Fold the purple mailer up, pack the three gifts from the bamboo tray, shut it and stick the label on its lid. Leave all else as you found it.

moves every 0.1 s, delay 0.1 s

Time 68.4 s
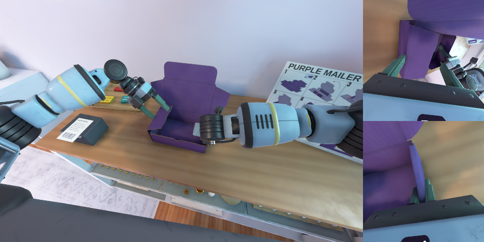C548 R533615328514585550596500473009e596545282 L481591339564575484573434481090e395559291 E508548

L499508498501500503520e496494499
L494501498503500510500e497486501
L488503499504500516500
L481507503505500520500
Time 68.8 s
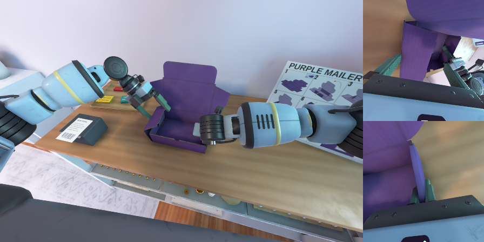C548 R533615328514585551597500474009e596545281 L478591338552585487582447479110e395553291 E508548

L478510506506500523500
L479510506506500522500
L487506504504500514500
hold
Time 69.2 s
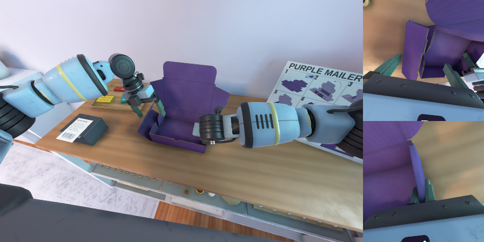C548 R532615328514585551596500474009e596545281 L470595340525597494594474476110e398549293 E508548

L499501502
hold
L500503501
L503511502
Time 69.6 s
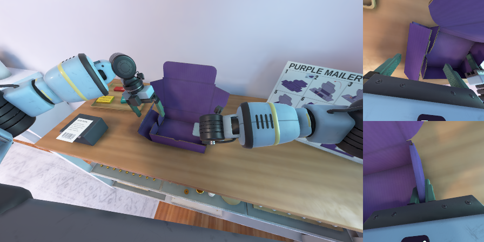C548 R533615328514585551596500474009e596545281 L470595340525597495594475476110e398549293 E508548

L505521504
L506525503
L506524500e505507502
L509516498
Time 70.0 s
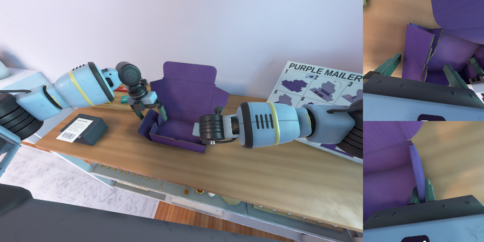C548 R533615328514585550596500474009e596545281 L472604341525597494594475476110e400552294 E508548

L511507498499500499500
L514495497498500495500
L517485496498500491500
L519481496498500490500
